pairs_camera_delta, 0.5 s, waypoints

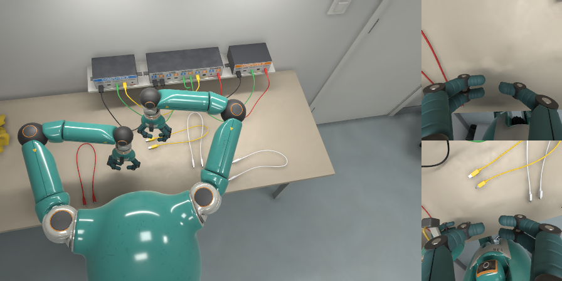R -223 -9 1288, -6 58 81, 100 9 1, 21, tips 0 -20 129, 12 19 130, -12 18 131. L -368 116 1354, -21 57 80, 98 16 14, 21, tips 0 20 130, 12 -18 130, -12 -19 131. Base. Camera 1347, 10 -45 -89

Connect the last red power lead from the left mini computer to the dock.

R: position x=+0 y=+1 z=+0 thumb thumb_x=+0 thumb_y=+0 thumb_z=+0 index index_x=+0 index_y=+0 index_z=+0 middle middle_x=+0 middle_y=+0 middle_z=+0 | L: position x=+0 y=+0 z=+0 thumb thumb_x=+0 thumb_y=+0 thumb_z=+0 index index_x=+0 index_y=+0 index_z=+0 middle middle_x=+0 middle_y=-1 middle_z=+1 | base forward=-20 left=+4 turn_left=+10.7
